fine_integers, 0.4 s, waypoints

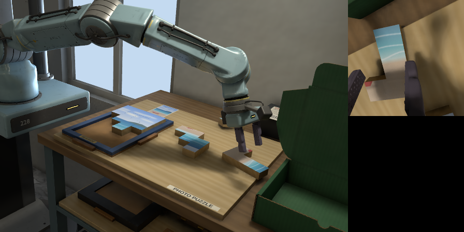R 810 141 82, 36 -9 -93, -23 -97 0, 54. Base. Camera 1070 -578 456, -51 77 -38, 82 57 8
80953,14055,8238,30197,-3577,5850,5440,0,0,0

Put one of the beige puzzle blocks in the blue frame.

80150,14258,4543,30193,-3587,5848,5440,1,-19,0
